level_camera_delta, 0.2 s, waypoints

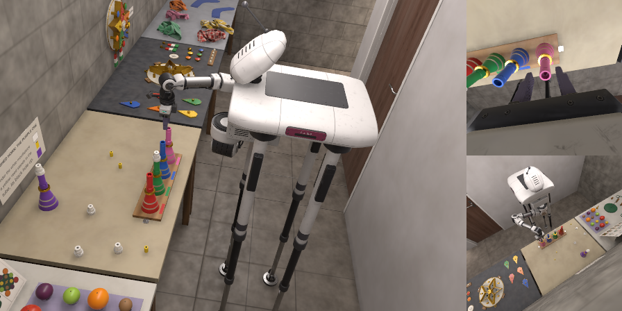R -184 1067 1479, 0 100 0, 6 0 100, 44. Base. Camera 1301, 8 63 77, 99 -12 0

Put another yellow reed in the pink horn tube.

R420540500500500500495 B500500500
